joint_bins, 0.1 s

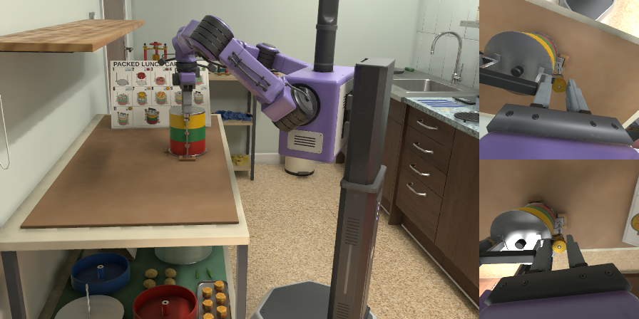R joints 105 10 93 67 58 125 -23, 549 -3 190, 0 1 -100, 61 -79 -1, 30. L joints 141 32 53 102 -21 -94 117, 468 132 189, 0 0 -100, -59 80 0, 30. Torso joints 657. Base. Camera -309 1432 536, 38 -86 -33, -91 -41 2

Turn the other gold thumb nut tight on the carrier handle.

130 128 125 129 132 126 99 79 134 124 121 128 132 133 154 82 127 128 128 128
